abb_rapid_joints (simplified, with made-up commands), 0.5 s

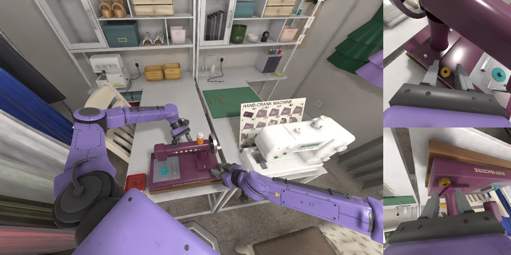R joints 95 29 59 119 29 29 -131, 412 74 131, 27 68 -69, -93 37 0, 40. L joints 86 68 72 92 -20 -85 102, 448 266 129, -24 -66 -71, -94 34 0, 41. Torso joints 765. Base. Camera 117 42 720, 58 35 -74, 52 -85 0
T_ROB_R: MoveAbsJ [95.0,28.9,59.5,119.4,29.3,29.4,-131.1], v10, fine, tool0;
T_ROB_R: g_MoveTo 40.2;
T_ROB_L: MoveAbsJ [86.2,68.2,71.8,91.8,-19.8,-85.2,102.1], v10, fine, tool0;
T_ROB_L: g_MoveTo 40.7;
Set_torso [764.7];
Set_base [0.0,0.0,0.0];

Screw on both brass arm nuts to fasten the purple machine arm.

T_ROB_R: MoveAbsJ [90.8,28.8,59.4,117.2,24.7,28.4,-129.9], v50, fine, tool0;
T_ROB_L: MoveAbsJ [83.9,66.7,70.9,89.4,-19.4,-83.0,98.0], v50, fine, tool0;
